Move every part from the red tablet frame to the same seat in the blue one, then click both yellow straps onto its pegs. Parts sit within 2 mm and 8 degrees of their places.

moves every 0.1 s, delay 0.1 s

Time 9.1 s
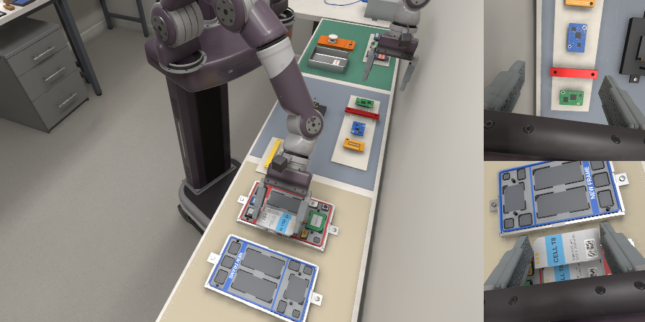C548 R514660344473572436408499538085e497568414 L599639449489597477413501549094e568530489

R486502464
R489504473
R492507482
R496507490
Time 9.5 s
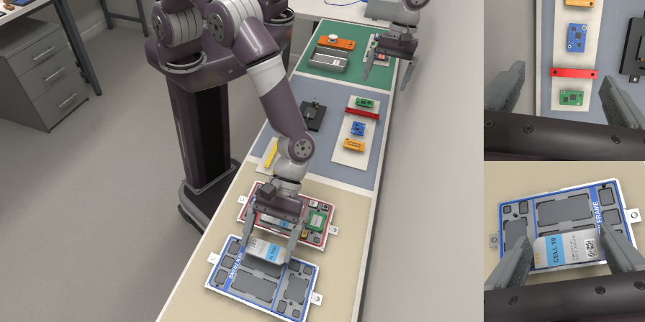C548 R507662328473572436408499538085e494573405 L599639449489597478413501549094e568530489

R498505497
hold
hold
hold
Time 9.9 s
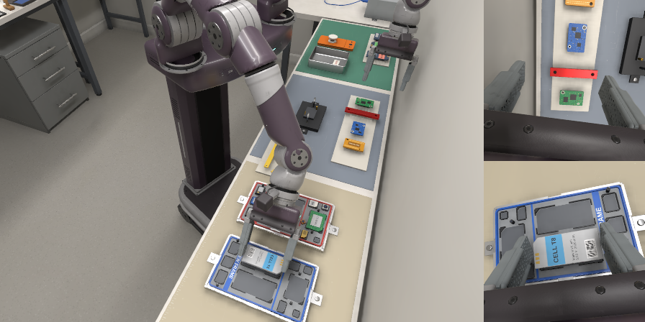C548 R507664326473572436408499538085e494574404 L599639449489597478413501549094e567530489

hold
hold
R500499501
hold
R500499501
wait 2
R499503502
R498506502
R498507502
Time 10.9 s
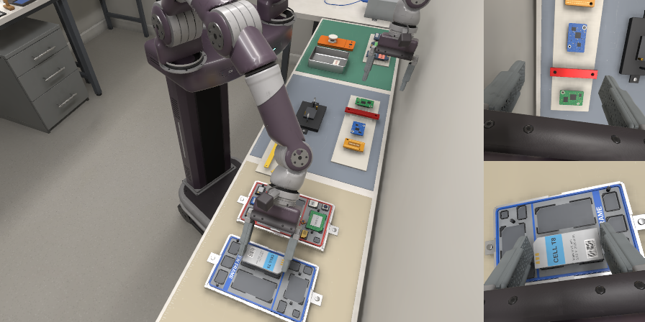C548 R507665326473572436408499538085e494575404 L599639449489597478413501549094e568530489

R499506501
R500505501
R500503501
R499502501
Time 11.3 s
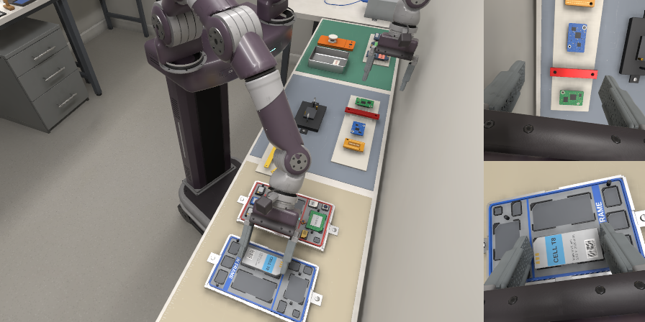C548 R507668326473572436408499538085e494577404 L599639449489597478413501549094e567530489

R499502501
hold
hold
R499501501500500500510
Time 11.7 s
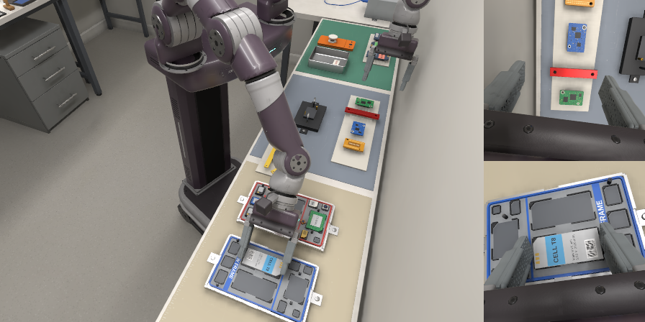C548 R507669326473572436408499538085e494578403 L599639449489597478413501549094e568530489

R499501501500500500507
hold
hold
R499497501
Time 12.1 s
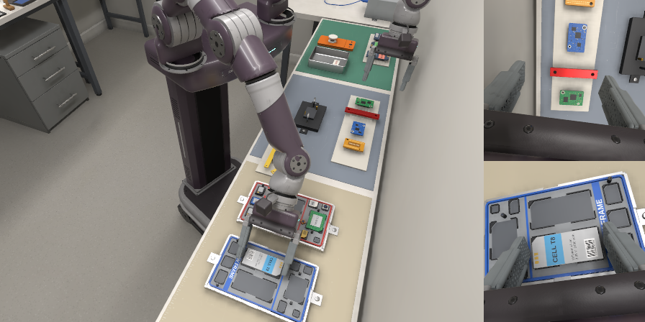C548 R507669326473572436408499538092e494578403 L599639449489597478413501549094e568530489

R500492501
R501487503
R504483513
R509481526
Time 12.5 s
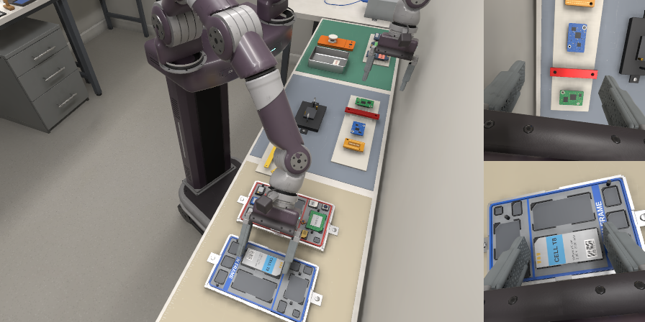C548 R507667327473572436408499538092e494576404 L599639449489597478413501549094e567530489

R515486539
R518493547499500500500
R517500547
R515504541
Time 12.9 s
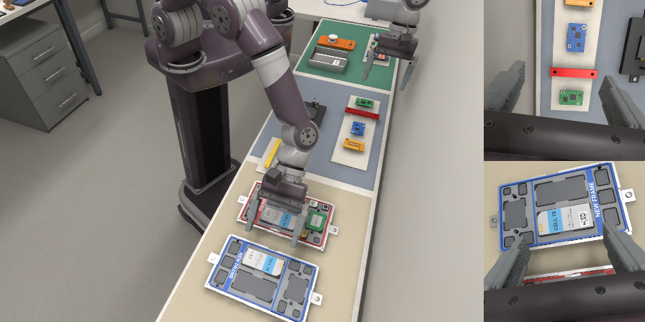C548 R513661341473571435407500538092e496569413 L599639449489597478413501549094e568530489

R511507529500500501500
R506510519
R502508509
R500504504
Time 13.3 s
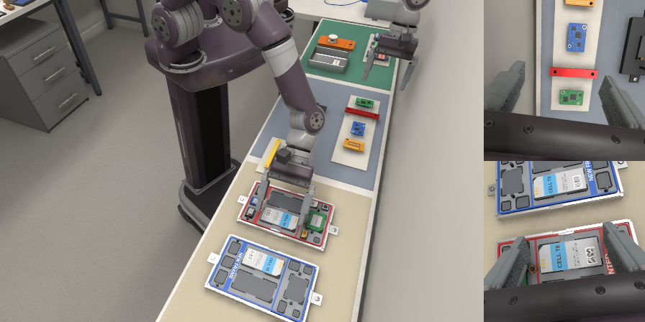C548 R518664353473570434407499538092e500570419 L599639449489597478413501549094e568530489

R499501501
hold
hold
hold
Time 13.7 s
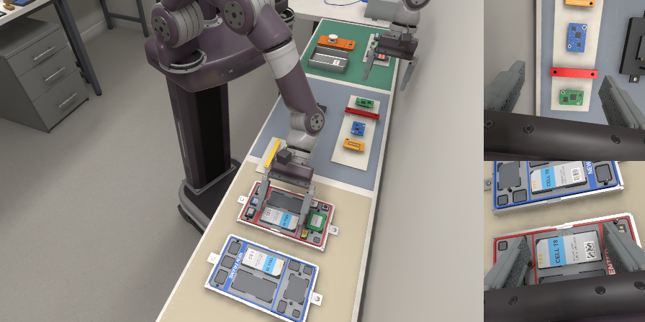C548 R519665354473571435407499538092e500571420 L599639449489597478413501549094e568530489

R499502500
R499505501
R499506501
R499505501
R499504500
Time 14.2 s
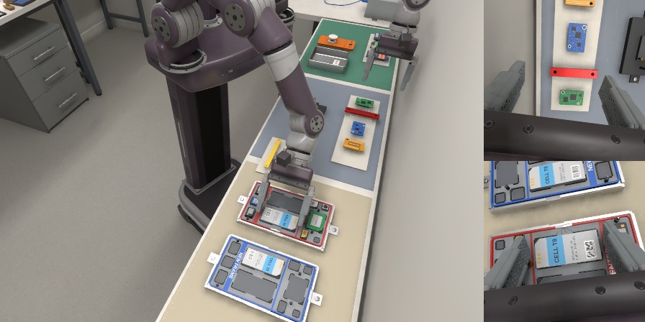C548 R519667354473571435407499538092e501572419 L599639449489597478413501549094e568530489

R499503500e499506501 Le501501499
hold
hold
hold
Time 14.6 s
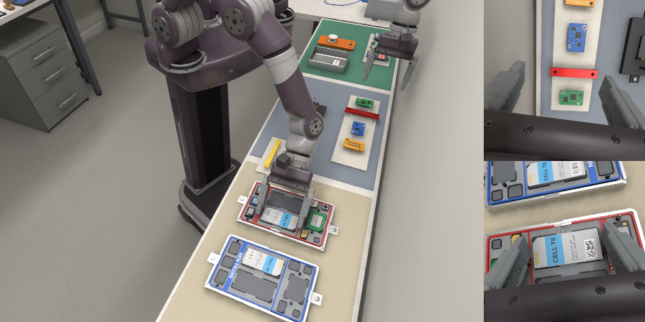C548 R518669354473571435407499538092e500574419 L599639449489597478413501549094e568530489

R499499501500500500490
hold
hold
hold
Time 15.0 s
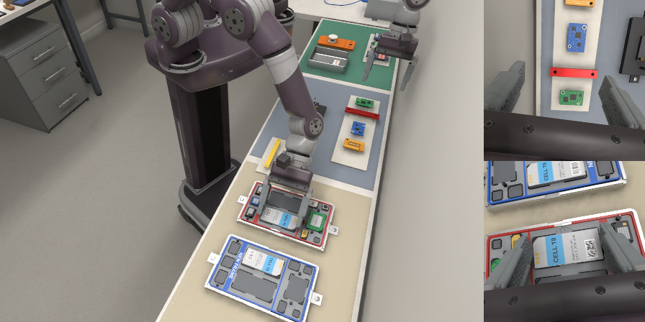C548 R518669354473571435407499538085e500574420 L599639449489597478413501549094e568530489

R500498500500500500496
R499493500
R498487498
R493483486
R488484472
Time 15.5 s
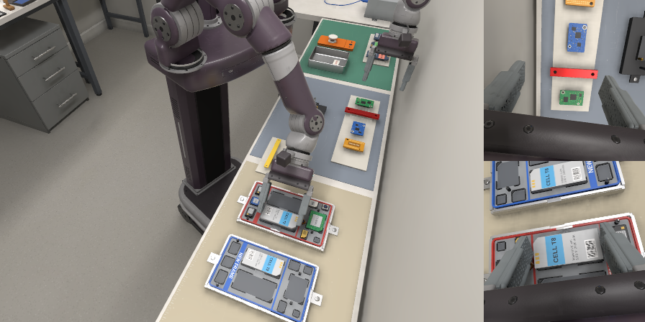C548 R518665352473571435407499538085e499571419 L599639449489597477413501549094e568530489

R483489458
R480494451
R478497447
R478499448
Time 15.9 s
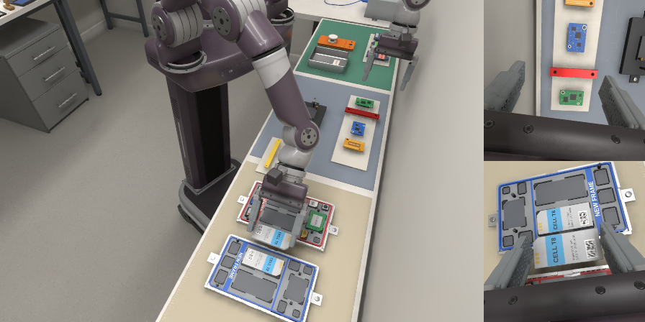C548 R511662336472571435408499538085e496571412 L599639449489597477413501549094e568530489

R480501453
R483503459
R488507471
R493509482499500499500
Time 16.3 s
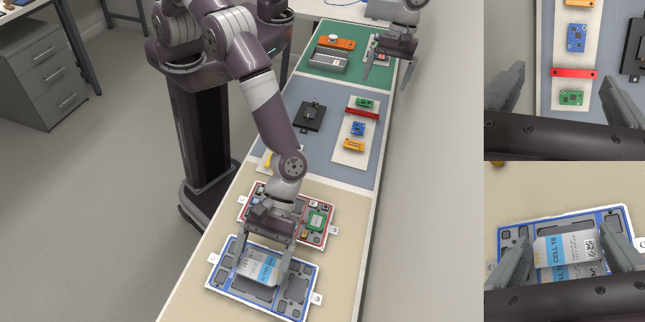C548 R503663317472571435408499538085e492575400 L599639449489597477413501549094e568530489

R497507493
R499503499499500500500
hold
R500499501
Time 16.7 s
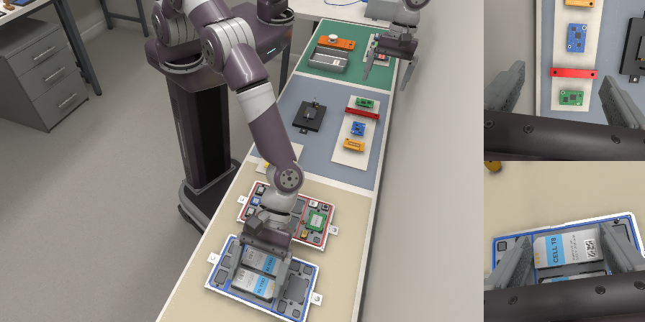C548 R501666314472571435408499538085e491580397 L599639449489597478413501549094e568530489

hold
hold
R499502501
R499504501500499500500
R499504501
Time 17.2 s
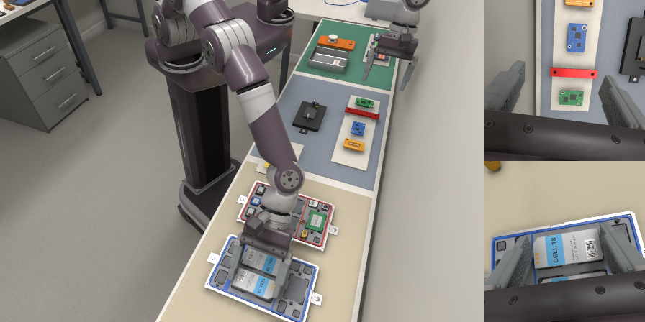C548 R501667314472571435408499538085e491580397 L599639449489597478413501549094e568530489

R499503501
R499503501
R499502501
hold
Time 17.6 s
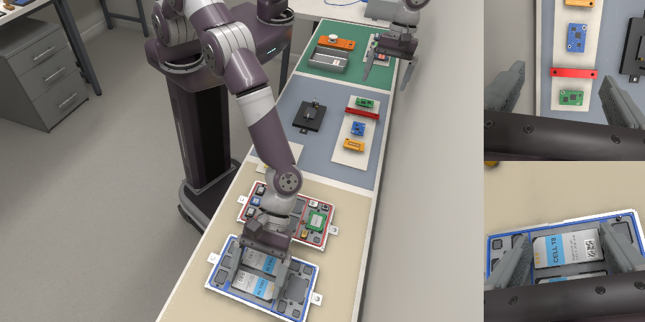C548 R501669314473571435407499538085e491581397 L599639449489597478413501549094e568530489

R500500501
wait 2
R499500501500500499510
R499500501500500499507
hold
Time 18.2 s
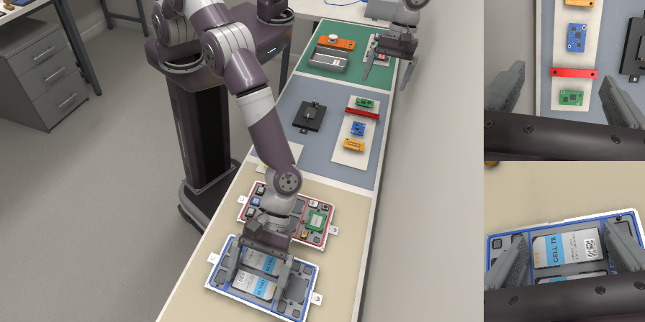C548 R501669314473571435407499538094e491582397 L599639449489597478413501549094e568530489

hold
R500495501
R500490501
R505485507
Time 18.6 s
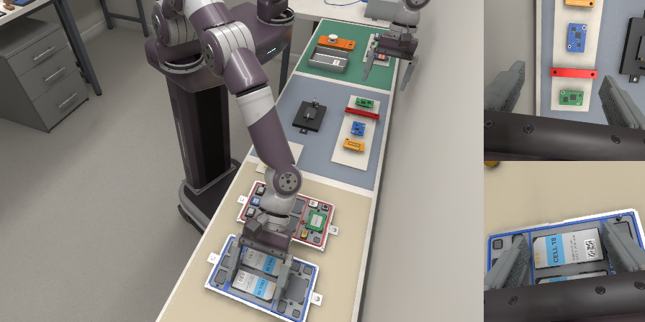C548 R501668314473571435407500538092e491581397 L599639449489597478413501549094e568530489

R515482517
R526485528500500501500
R534490536
R538496540
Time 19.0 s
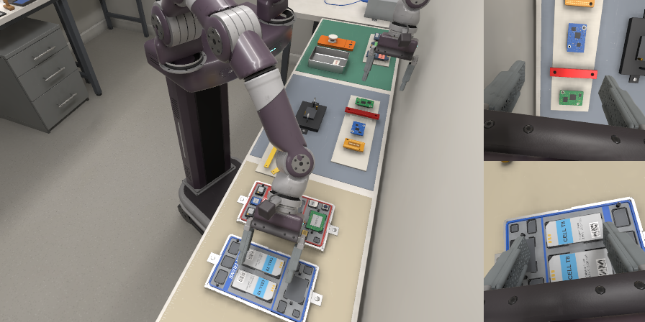C548 R509662322473570434407499537092e494576401 L599639449489597478413501549094e568530489

R539499541499501500500
R539500541
R539500541
R537501539
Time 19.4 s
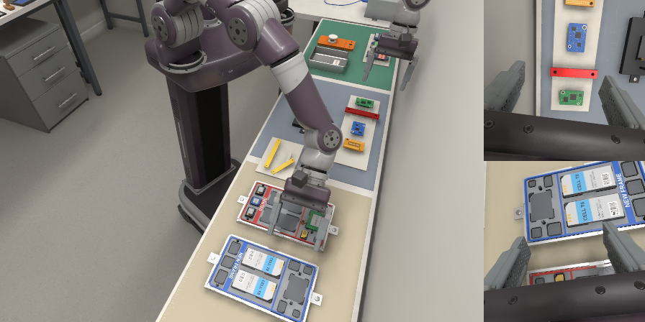C548 R526662338472569433408500538092e503575410 L599639449489597478413501549094e568530489

R533503536
R526506529500500500500
R517509520
R510509510
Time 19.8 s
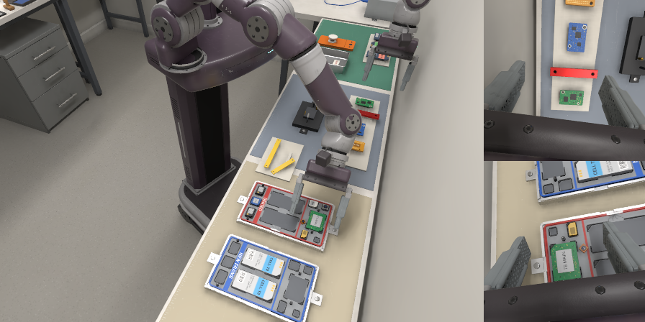C548 R539663351472569433408500538092e511577418 L599639449489597478413501549094e568530489

R504505504
R500502501
hold
hold
hold
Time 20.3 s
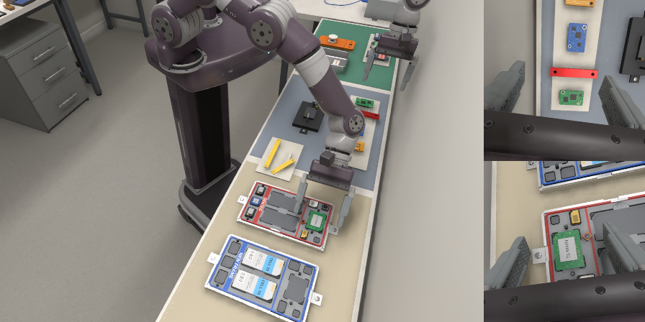C548 R541666352472569433408500538092e513579419 L599639449489597478413501549094e568530489

R499500500500500500460
R499501500500500500460
R499501500500500500470
R499501501
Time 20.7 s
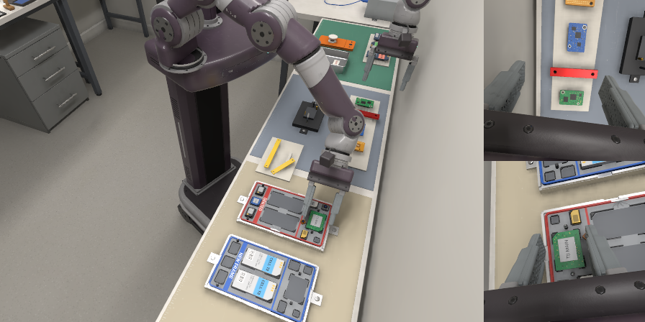C548 R541666352472569433408499538044e513580419 L599639449489597478413501549094e568530489

R499501501
R499502500
R499503500
R499503500
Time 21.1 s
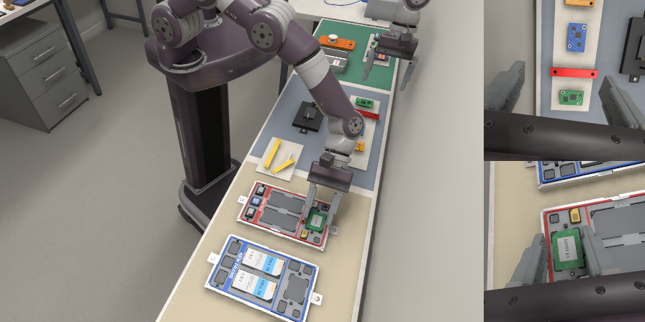C548 R541667352472569434408499538044e513580419 L599639449489597478413501549094e568530489

R499503501
R499503501
hold
hold
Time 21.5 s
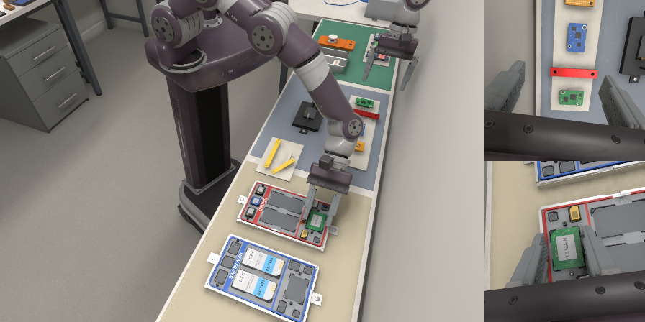C548 R541669352472569433408499538044e514582419 L599639449489597478413501549094e568530489

hold
R498499500500500500490
hold
hold
hold
